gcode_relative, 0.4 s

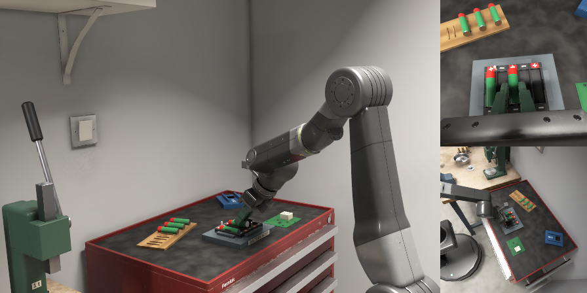R 581 -187 52, 60 0 -80, 1 -100 0, 17. Base. Camera -187 872 492, 61 -77 -17, -79 -62 -3

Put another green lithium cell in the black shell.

G91 G1 X-2.0 Y0.2 Z-6.2 A-0.2 B-4.2 C-0.1 S26.7
